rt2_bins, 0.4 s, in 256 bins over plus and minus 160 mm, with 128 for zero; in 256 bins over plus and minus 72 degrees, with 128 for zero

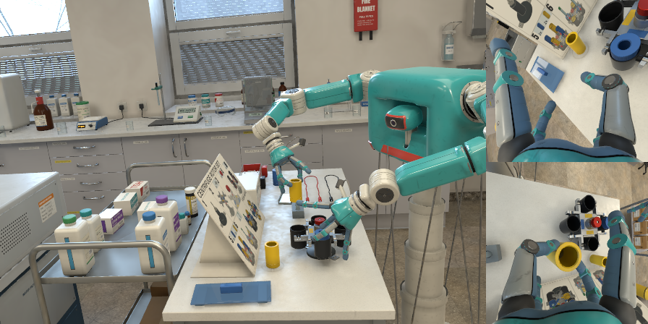R 495 -59 189, -22 57 -79, 93 36 0, 36, tips 0 -24 123, 78 0 121, 0 25 122, -78 0 121. L 580 266 160, 54 -54 -64, -70 -71 0, 58, tips 0 36 123, 93 0 112, 0 -35 123, -93 0 111. Base. Camera 1091 1239 679, -30 -91 -28, -94 33 -8

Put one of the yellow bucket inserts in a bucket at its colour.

0 154 183 123 129 127 99 212 128 128 128 128 128 128 128 128 128 128 128 128 128 128 128 128 128 128 138 128 128 128 128 128 128 128 128 128 128 128 128 128 128 128
